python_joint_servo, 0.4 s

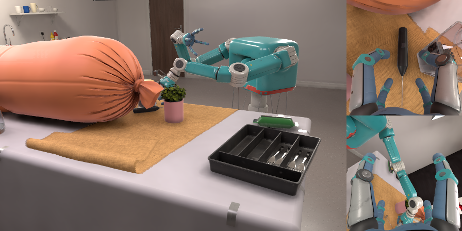R joints 54 32 -6 104 124 -77 42, 390 -85 323, -28 96 -7, 92 29 25, 126, tips 0 -73 123, 72 0 123, 0 72 123, -72 0 123. L joints 76 23 -46 55 -133 67 -4, 721 115 74, 61 -14 -78, 52 -67 53, 73, tips 0 44 123, 43 0 123, 0 -43 123, -43 0 123. Torso joints 426. Camera 1125 1550 516, -30 -89 -34, -94 33 -3
right.servo_j([0.936, 0.564, -0.106, 1.817, 2.160, -1.341, 0.741])
right.gripper.move(0.126)
right.move_thumb(0.000, -0.073, 0.123)
right.move_index(0.072, 0.000, 0.123)
right.move_middle(0.000, 0.072, 0.123)
right.move_ring(-0.072, 0.000, 0.123)
left.servo_j([1.326, 0.400, -0.809, 0.953, -2.325, 1.164, -0.072])
left.gripper.move(0.073)
left.move_thumb(0.000, 0.044, 0.123)
left.move_index(0.043, 0.000, 0.123)
left.move_middle(0.000, -0.043, 0.123)
left.move_ring(-0.043, 0.000, 0.123)
torso.move(0.426)

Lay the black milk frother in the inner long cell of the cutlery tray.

left.servo_j([1.329, 0.369, -0.810, 0.871, -2.312, 1.117, -0.108])
left.gripper.move(0.064)
left.move_thumb(0.000, 0.039, 0.123)
left.move_index(0.038, 0.000, 0.123)
left.move_middle(0.000, -0.038, 0.123)
left.move_ring(-0.038, 0.000, 0.123)
